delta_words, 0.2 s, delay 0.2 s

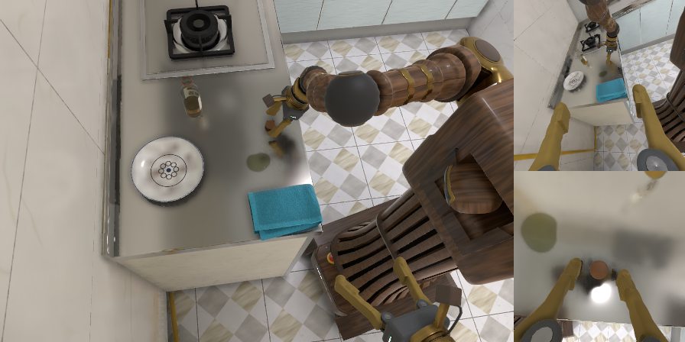R 74 931 579, -43 90 -2, -4 0 100, 58. L 206 621 94, -34 51 79, 94 18 29, 100. Camera 964, 3 91 41, 100 -3 0

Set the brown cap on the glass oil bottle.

R left 6 down 13 near 1 tipaway 0 L right 0
